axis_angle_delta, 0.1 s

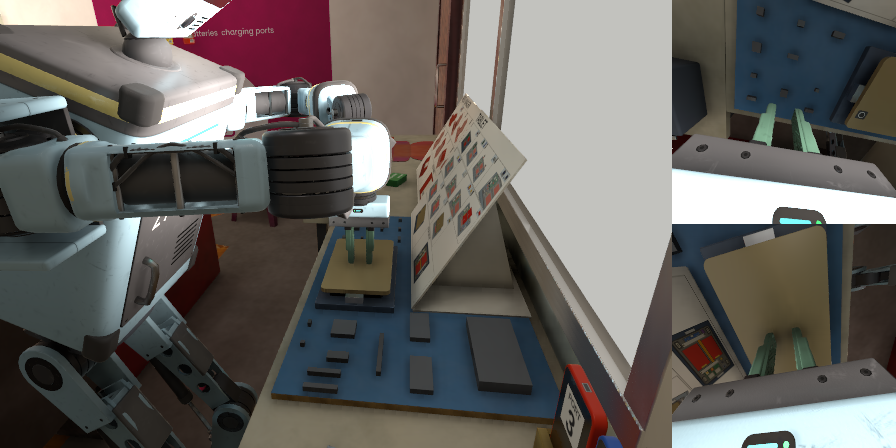R 407 91 58, 0 0 -100, -100 0 0, 24. L 370 317 96, 0 0 -100, 0 -100 0, 24. Base. Camera 491 -656 460, -16 90 -40, 99 15 -4

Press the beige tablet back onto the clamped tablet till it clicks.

right position: 0.0 -0.1 1.0; rotation: 0.92 -0.15 0.35 0.1
left position: 0.0 0.0 0.1
base: 0.0 0.0 0.0
